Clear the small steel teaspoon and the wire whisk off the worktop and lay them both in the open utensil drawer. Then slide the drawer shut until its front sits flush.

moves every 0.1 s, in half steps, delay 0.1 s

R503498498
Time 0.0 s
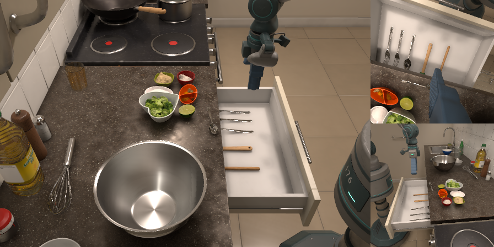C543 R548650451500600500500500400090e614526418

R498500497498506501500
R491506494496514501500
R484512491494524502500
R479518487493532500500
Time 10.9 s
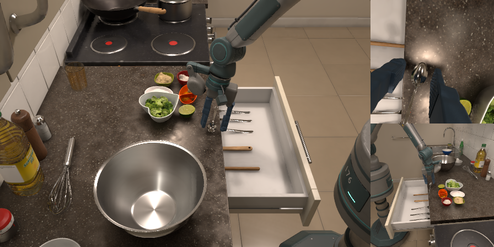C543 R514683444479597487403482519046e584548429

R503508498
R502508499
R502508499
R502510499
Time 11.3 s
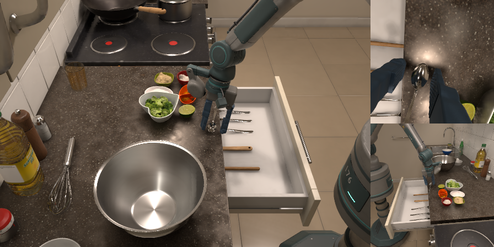C543 R514685444480597486404482519046e583550429

R503510498
R502496499
hold
hold
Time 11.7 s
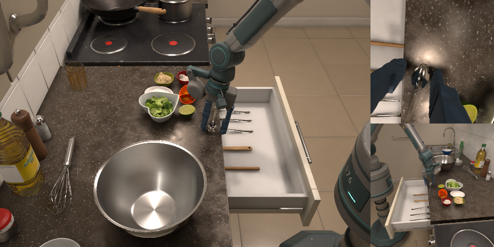C543 R514686444480597487403483519046e583550429

hold
hold
hold
R502498499500500500493
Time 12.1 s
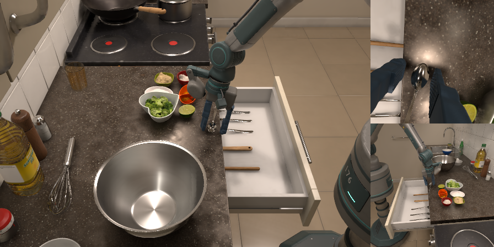C543 R514686445480597486404482519046e583550429

hold
hold
R499496498
hold
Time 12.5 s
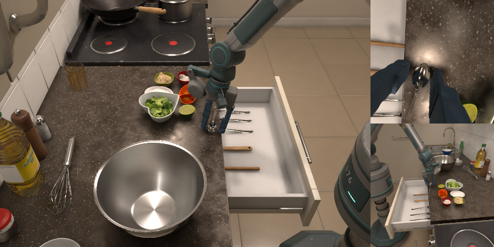C543 R514685445480597486403483520039e583550429

hold
R502498496500500500488
R501500497
R502500499500500500472
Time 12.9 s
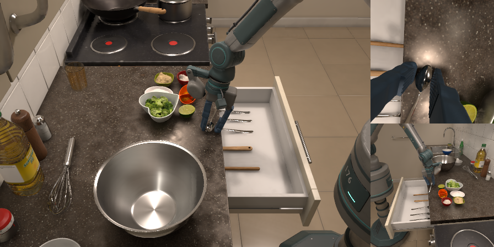C543 R514686444480597486403483519027e583550429

hold
hold
hold
hold
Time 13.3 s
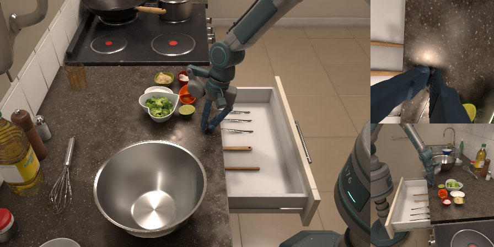C543 R514685445480597486403483519007e583550429

hold
R501498497
R501492497
R501478497
R503460498
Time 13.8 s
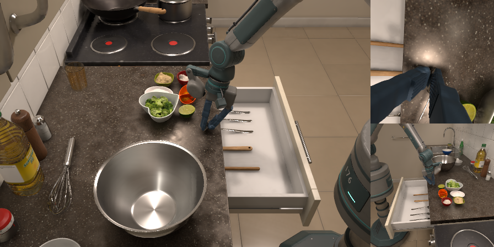C543 R514685445480597486403483519006e583550429

R503452498
R503460498
R502472499
hold
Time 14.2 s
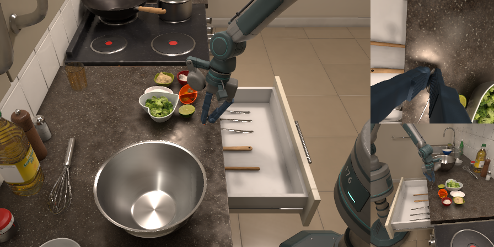C543 R514677444480597486403483520006e587546428

hold
hold
hold
R517498489503490501500
R533500478503480501500
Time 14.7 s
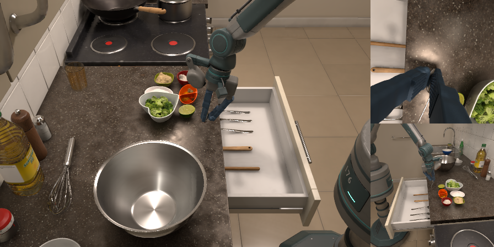C543 R514676445480597486403483520006e587545427

R551504468503472498500
R562508463504468495500
R564510459504464495500
R566514458502464496500
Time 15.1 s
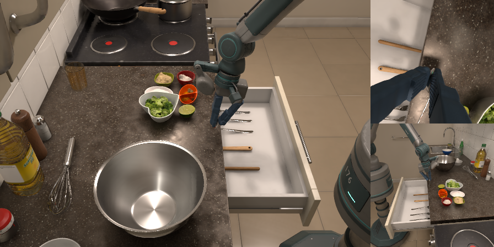C543 R521677440483597486402483504006e590542425

R566518458503464498500
R568522457503464498500
R569528456502462496500
R568534457502462496500
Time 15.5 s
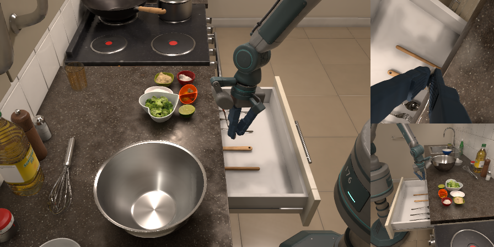C543 R536681431489598484404485475006e592539422

R561536459501462497500
R555538460499464498500
R548538463498464497500
R541538468496464498500
